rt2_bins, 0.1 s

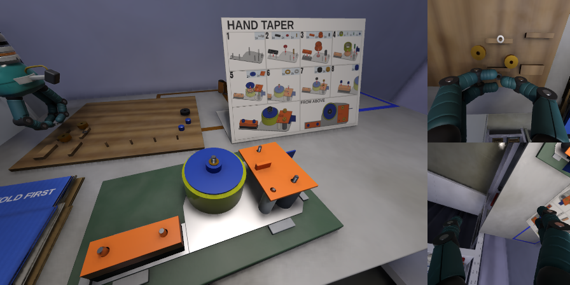R 344 -250 275, 32 -12 -94, 35 94 0, 126, tips 0 -75 146, 12 74 147, -12 74 147. L 268 566 47, 0 -2 -100, -81 -59 1, 3, tips 0 11 130, 12 -10 131, -12 -8 130. Base. Head 28 40. Camera 183 40 255, 68 36 -64, 47 -88 0

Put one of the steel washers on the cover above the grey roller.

0 128 128 128 128 128 128 0 128 128 128 128 128 128 128 128 128 131 112 133 128 128 117 253 128 128 128 128 128 128 128 128 128 128 128 128 128 128
